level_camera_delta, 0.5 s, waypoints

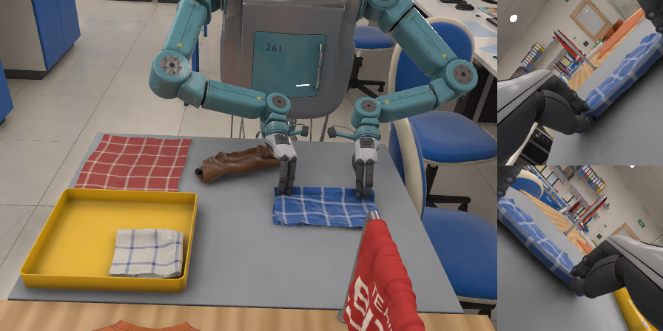R 117 661 874, -1 87 -50, 10 -50 -86, 0, tips 16 38 125, 24 48 125, 4 48 125. L 302 660 871, 0 86 -50, 11 50 86, 0, tips 15 -35 125, 22 -48 125, 4 -48 126. Base. Camera 685, 3 56 83, 100 -5 0

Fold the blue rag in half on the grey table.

R500496506510500500540t500480499i497527500m500526501 L500497506510500501540t500515499i499474500m500473500 B500500500
